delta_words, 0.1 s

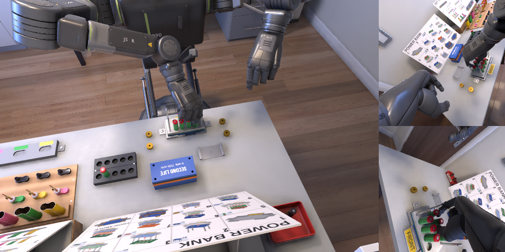R -23 605 453, -13 97 -21, 70 -6 -71, 7, tips 12 32 124, 26 63 125, 7 44 65, -10 42 58, -22 41 52. L 163 482 495, 0 100 0, 38 0 93, 15, tips 15 -26 124, 15 -68 125, 6 -43 74, -10 -40 66, -21 -39 59. Base. Camera 669, -3 82 58, 100 3 0

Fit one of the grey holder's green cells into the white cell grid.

R up 1 tipaway 0 open 5t501497500i494504501m500500504r500500503l501499501 L right 0 close 1t500500500i500501500m500500500r500500500l500500499 B500500500
